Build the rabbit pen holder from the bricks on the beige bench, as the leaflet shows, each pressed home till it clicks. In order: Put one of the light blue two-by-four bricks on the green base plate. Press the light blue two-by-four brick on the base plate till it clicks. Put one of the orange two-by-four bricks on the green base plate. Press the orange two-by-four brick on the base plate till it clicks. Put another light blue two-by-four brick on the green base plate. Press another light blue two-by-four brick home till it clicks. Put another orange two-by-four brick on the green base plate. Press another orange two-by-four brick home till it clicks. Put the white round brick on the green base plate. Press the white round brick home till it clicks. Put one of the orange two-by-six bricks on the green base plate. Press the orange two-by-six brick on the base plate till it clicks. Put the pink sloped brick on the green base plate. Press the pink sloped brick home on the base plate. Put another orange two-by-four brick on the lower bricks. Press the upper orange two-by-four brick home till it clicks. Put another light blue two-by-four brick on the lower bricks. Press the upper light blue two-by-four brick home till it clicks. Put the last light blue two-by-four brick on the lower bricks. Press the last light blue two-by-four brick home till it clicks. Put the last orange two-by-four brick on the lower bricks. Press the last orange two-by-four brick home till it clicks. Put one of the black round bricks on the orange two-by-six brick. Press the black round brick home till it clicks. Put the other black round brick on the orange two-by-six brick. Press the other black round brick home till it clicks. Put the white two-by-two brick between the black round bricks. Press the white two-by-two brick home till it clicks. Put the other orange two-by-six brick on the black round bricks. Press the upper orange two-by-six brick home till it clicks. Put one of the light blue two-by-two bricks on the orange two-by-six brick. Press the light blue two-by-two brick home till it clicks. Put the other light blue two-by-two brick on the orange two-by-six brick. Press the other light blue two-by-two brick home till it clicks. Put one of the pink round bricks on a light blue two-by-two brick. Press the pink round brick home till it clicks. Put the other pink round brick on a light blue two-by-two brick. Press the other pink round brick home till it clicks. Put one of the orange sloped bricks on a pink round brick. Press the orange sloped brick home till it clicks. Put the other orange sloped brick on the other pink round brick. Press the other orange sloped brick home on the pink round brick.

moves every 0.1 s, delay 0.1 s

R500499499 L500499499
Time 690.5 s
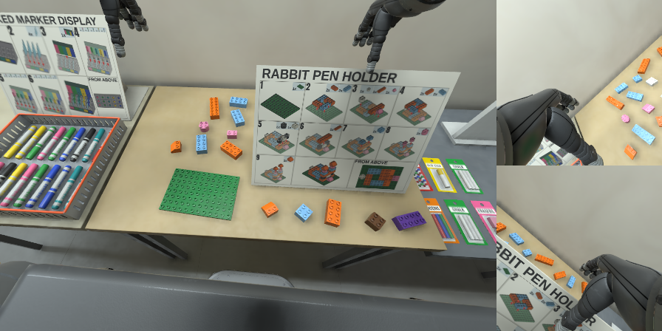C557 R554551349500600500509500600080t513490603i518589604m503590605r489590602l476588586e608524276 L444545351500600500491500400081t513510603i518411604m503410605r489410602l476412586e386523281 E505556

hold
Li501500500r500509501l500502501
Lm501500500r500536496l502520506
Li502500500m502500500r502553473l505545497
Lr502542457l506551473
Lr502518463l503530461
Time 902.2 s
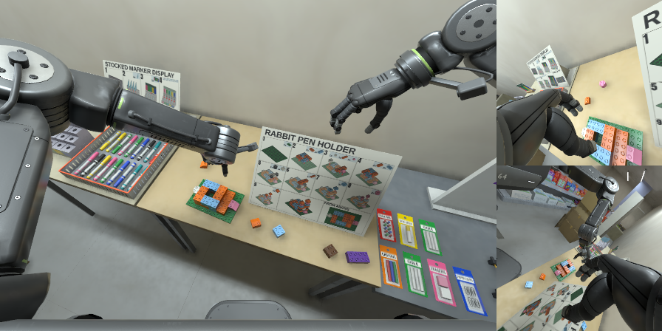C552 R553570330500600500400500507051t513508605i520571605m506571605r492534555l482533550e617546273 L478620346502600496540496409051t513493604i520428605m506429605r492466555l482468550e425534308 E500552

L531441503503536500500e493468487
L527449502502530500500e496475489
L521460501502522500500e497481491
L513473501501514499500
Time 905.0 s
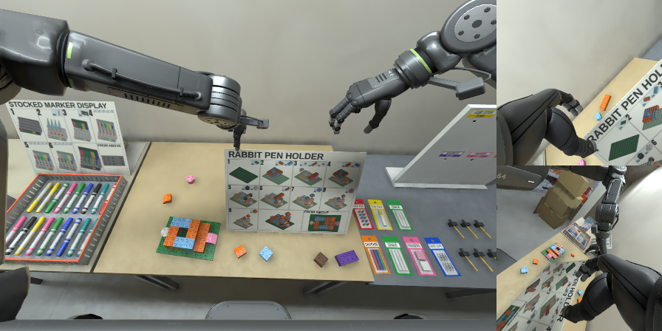C552 R552570330500600500400500507051t513508605i520571605m506571605r492534555l482533550e617546274 L492594348500600500487500401051t513493604i520428605m506429605r492466555l482468550e421520298 E500552

B550520420
B549520421
B548520423
B546519426
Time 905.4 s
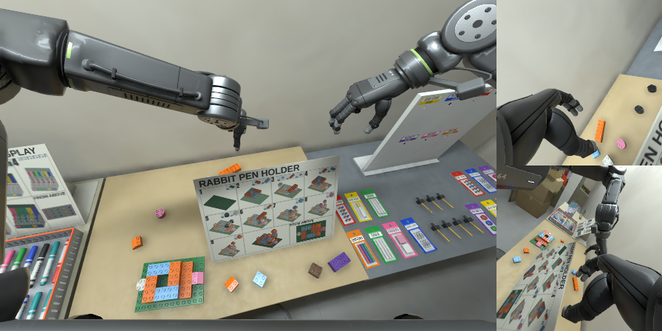C552 R552570330500600500400500507051t513508605i520571605m506571605r492534555l482533550e617546273 L492594348501600500487500401051t513493604i520428605m506429605r492466555l482468550e421520297 E500552

B543518431
B538516438
B534514445
B529513453
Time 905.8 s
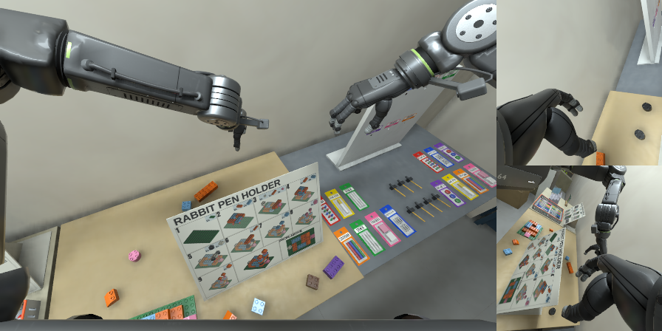C552 R552570329500600500400500507051t513508605i520571605m506571605r492534555l482533550e617546273 L492594347500600500487500401051t513493604i520428605m506429605r492466555l482468550e421520298 E500552

B523511463
B516507474
B509504485
hold
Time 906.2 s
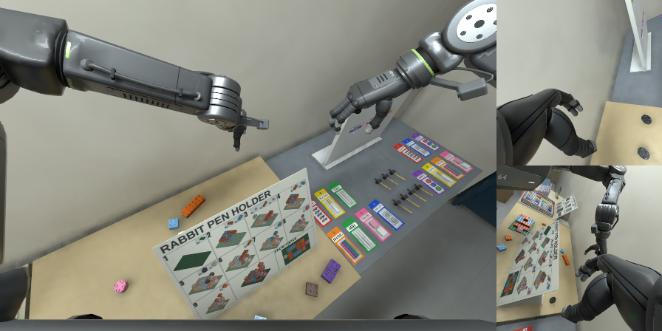C552 R552570329500600500400500507051t513508605i520571605m506571605r492534555l482533550e617546272 L492594347500600500487500401051t513493604i520428605m506429605r492466555l482468550e422520300 E500552

R500499497
hold
hold
hold
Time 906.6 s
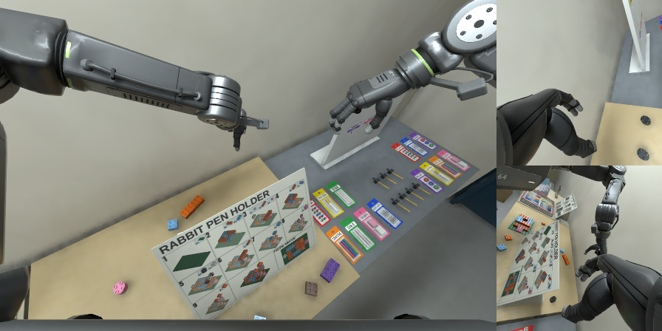C552 R552570330500600500400500507051t513508605i520571605m506571605r492534555l482533550e617546273 L492594348500600500487500401051t513493604i520428605m506429605r492466555l482468550e422520302 E500552

R499501500 L499501500
R499505499e499506501 L499505499e500506500
R499512497e499514501 L499512498e500514500
R499521498e499523502 L499522498e500524501
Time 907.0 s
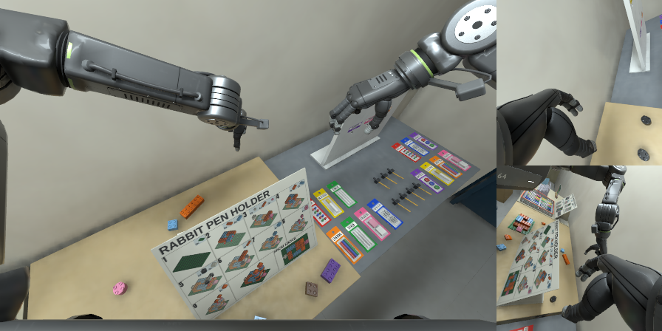C552 R552570330500600500400500507051t513508605i520571605m506571605r492534555l482533550e617546272 L492595348500600500487500401051t513493604i520428605m506429605r492466555l482468550e422520302 E500552

R499530499e500528501 L499530499e501530502
R499533500e500530501 L499533499e501532502
R499531499e500530501 L499532499e501531502
R499527498e499527501 L499527499e500528501
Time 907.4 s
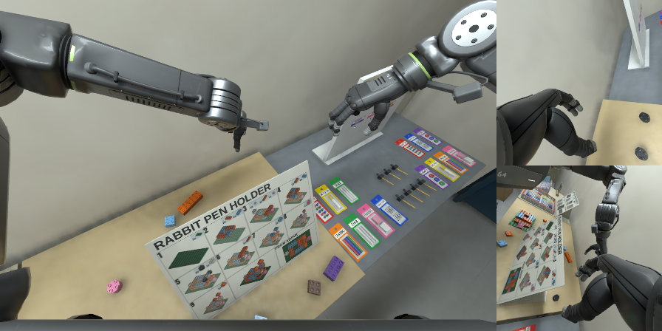C552 R552571330500600500400500507051t513508605i520571605m506571605r492534555l482533550e617545272 L492596348500600500487500401051t513493604i520428605m506429605r492466555l482468550e422520302 E500552

R499525498e499526501 L499525498e500527501
R498524498e499525502 L499523498e500526500
R498521499e498525502 L499522499e500525499
R498515499e498521503 L499516499e500520498
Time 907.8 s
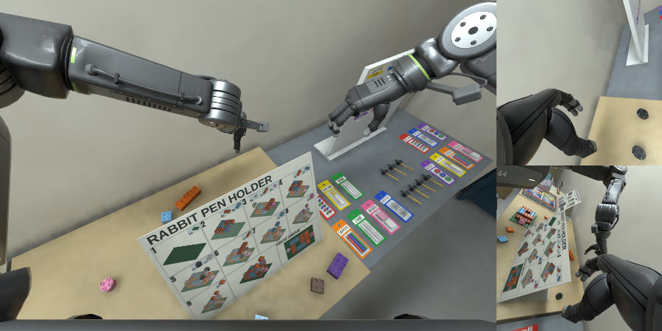C552 R552572330500600500400500507051t513508605i520571605m506571605r492534555l482533550e617546272 L492596348500600500487500401051t513493604i520428605m506429605r492466555l482468550e422520303 E500552

R499508499
hold
hold
hold
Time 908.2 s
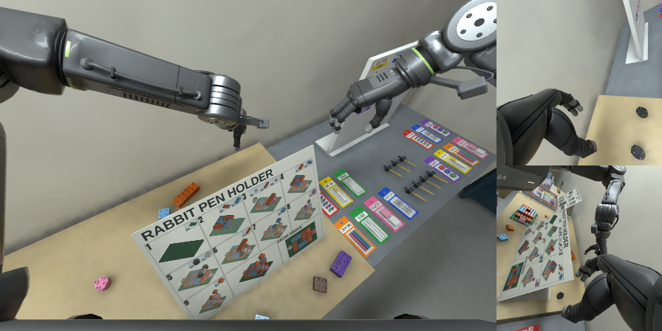C552 R552569330500600500400500507051t513508605i520571605m506571605r492534555l482533550e617546273 L492594347500600500487500401051t513493604i520428605m506429605r492466555l482468550e422520302 E500552

hold
hold
L503509512500508500500
L508518525500517500500
L514530536500527500500
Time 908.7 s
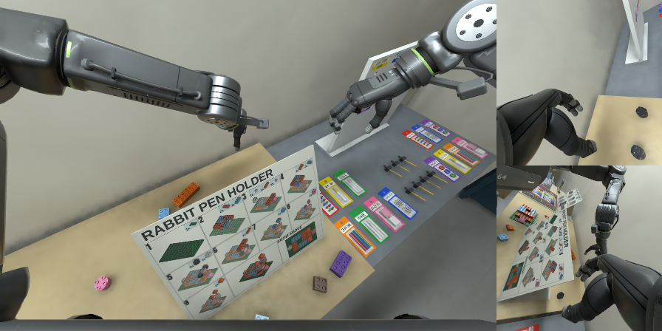C552 R552570330500600500400500507051t513508605i520571605m506571605r492534555l482533550e617546273 L492595348500600500485500401051t513493604i520428605m506429605r492466555l482468550e422520302 E500552

L519537540501534500500e515535517
L524543536501538499500e520539517
L528546527501540499500
L531547514502541499500
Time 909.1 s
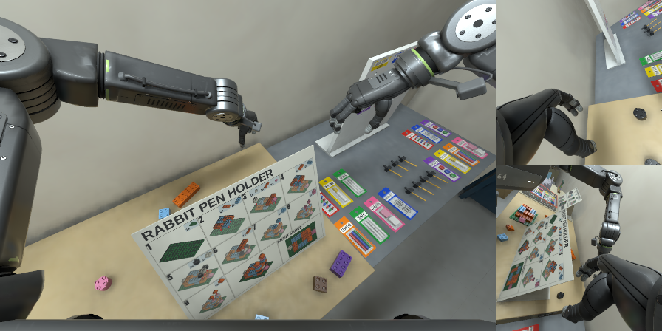C552 R552570330500600500400500507051t513508605i520571605m506571605r492534555l482533550e617546273 L498606360499600498453498412051t513493604i520428605m506429605r492466555l482468550e426531307 E500552

L533547501502541498500
L534547488502541498500
L534547478501540498500
L532546471501538498500
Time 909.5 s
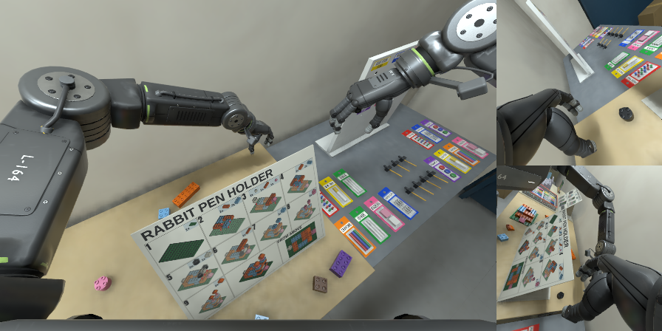C552 R552570330500600500400500507051t513508605i520571605m506571605r492534555l482533550e617546273 L509621363499600499418499442051t513493604i520428605m506429605r492466555l482468550e433548311 E500552

L528544468501534499500
L519537475501525499500
L510529484501515499500e514528496
L503518493500507499500
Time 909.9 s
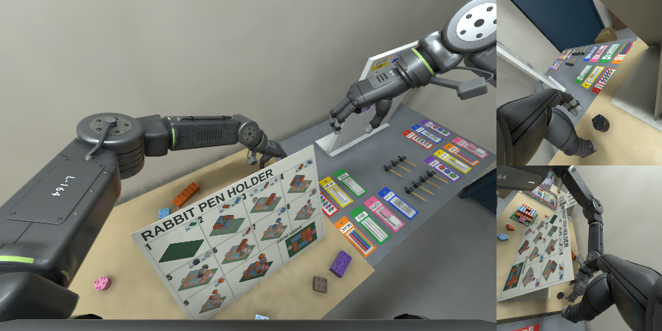C552 R552570330500600500400500507051t513508605i520571605m506571605r492534555l482533550e617546273 L519636354499600500402499478051t513493604i520428605m506429605r492466555l482468550e439566311 E500552

L501509496
hold
hold
hold
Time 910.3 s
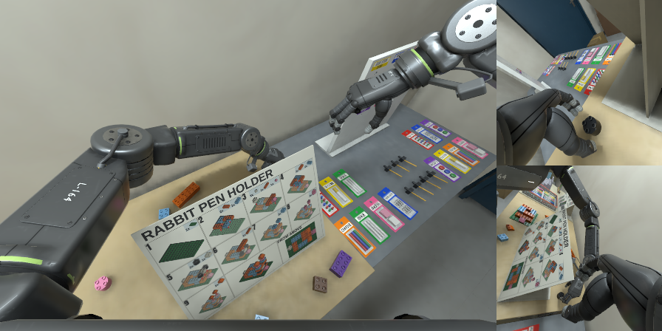C552 R552570330500600500400500507051t513508605i520571605m506571605r492534555l482533550e617546273 L520641352500600500401500484051t513493604i520428605m506429605r492466555l482468550e441570310 E500552

hold
hold
hold
L499498500
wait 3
L503500499501502500500
L506502499501503500500
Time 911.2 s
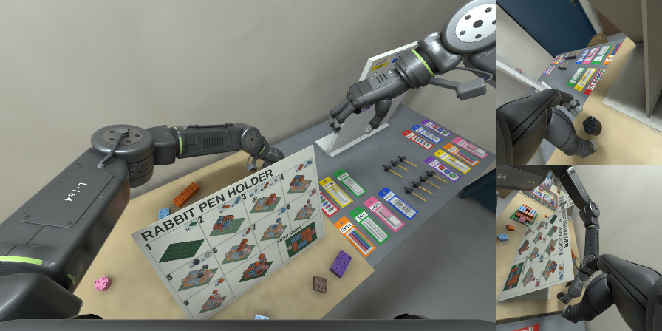C552 R552570330500600500400500507051t513508605i520571605m506571605r492534555l482533550e617546273 L520641352500600500401500484051t513493604i520428605m506429605r492466555l482468550e441570310 E500552

L506505499
L503508499t500497500i500503500m500503500
L500513499t500492500i500509500m500508500
L499517499t500488500i500512500m500512500
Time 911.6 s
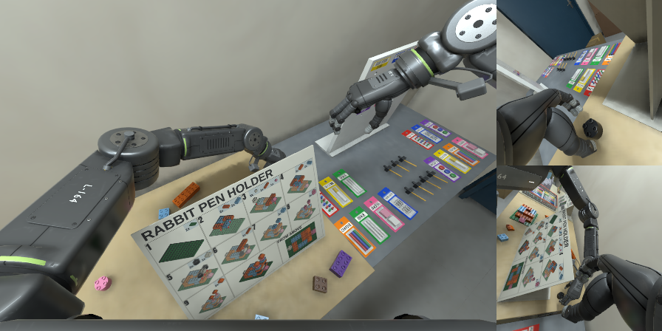C552 R552570330500600500400500507051t513508605i520571605m506571605r492534555l482533550e617546273 L522642353500600500401500487050t513492604i520429605m506430605r492466555l482468550e443571310 E500552

L499515499t500489500i500512500m500511500
L499511499t500496500i500502500m500502500
Lt501482495i499509498m499508497r500500498l500499499
Lt504466486i498517495m499515494l500500498
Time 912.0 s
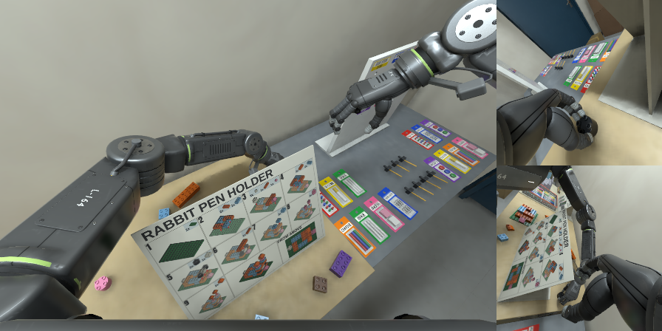C552 R552570330500600500400500507051t513508605i520571605m506571605r492534555l482533550e617546273 L522647353500600500401500487028t513482605i520441605m506441605r492466555l482468550e445575308 E500552

Lt506459479i498523492m499520491r500500497
Ll501500498
Li496524491m499521491r500500498l501499498
Lt505464483i495521493m499519493r500500498
